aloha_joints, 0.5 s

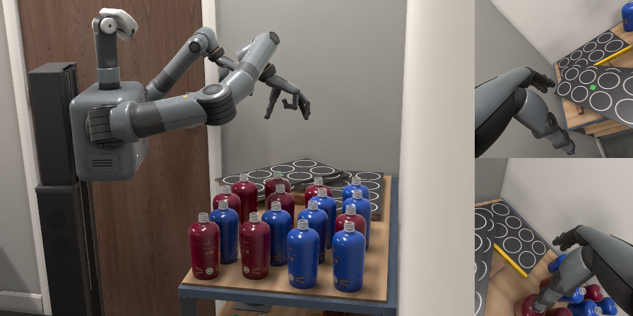R joints 96 27 -56 77 -121 95 -117, 570 112 341, 0 0 -100, 100 0 0, 96, tips 17 -13 122, 29 106 123, 6 107 125, -13 40 67. L joints -14 67 54 130 83 -99 19, 395 460 349, 0 0 -100, -100 0 0, 96, tips 17 13 122, 29 -106 123, 6 -107 125, -13 -40 67. Torso joints 608. Base. Camera 491 -1845 803, -4 96 -29, 100 3 -3
[-0.243, 1.178, 0.940, 2.270, 1.443, -1.729, 0.328, 1.00, 0.017, 0.013, 0.122, 0.029, -0.106, 0.123, 0.006, -0.107, 0.125, -0.013, -0.040, 0.067, 1.670, 0.470, -0.972, 1.338, -2.106, 1.652, -2.035, 1.00, 0.017, -0.013, 0.122, 0.029, 0.106, 0.123, 0.006, 0.107, 0.125, -0.013, 0.040, 0.067, 0.608, 0.000, 0.000, 0.000]

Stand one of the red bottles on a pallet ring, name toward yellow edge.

[-0.247, 1.167, 0.953, 2.273, 1.445, -1.736, 0.320, 1.00, 0.017, 0.013, 0.122, 0.029, -0.106, 0.123, 0.006, -0.107, 0.125, -0.013, -0.040, 0.067, 1.675, 0.467, -0.972, 1.344, -2.106, 1.659, -2.027, 1.00, 0.017, -0.013, 0.122, 0.029, 0.106, 0.124, 0.006, 0.107, 0.125, -0.013, 0.040, 0.066, 0.608, 0.069, -0.006, -0.186]
